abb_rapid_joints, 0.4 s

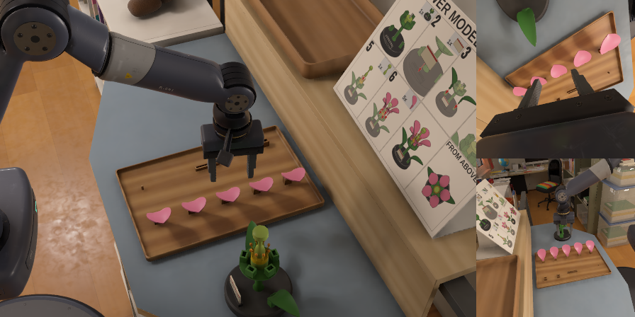R joints -3 44 73 3 64 92, 574 37 158, -1 4 -100, -100 1 1, 62. Torso joints 523. Base. Camera 459 -800 1098, 10 68 -73, 99 -15 0
MoveAbsJ [-3.0,43.9,73.1,2.7,63.6,92.3], vmax, fine, tool0;
g_MoveTo 62.0;
Set_torso [523.2];
Set_base [0.0,0.0,0.0];

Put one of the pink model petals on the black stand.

MoveAbsJ [-6.0,49.5,75.5,3.7,55.7,81.1], vmax, fine, tool0;
Set_base [0.1,0.0,0.0];
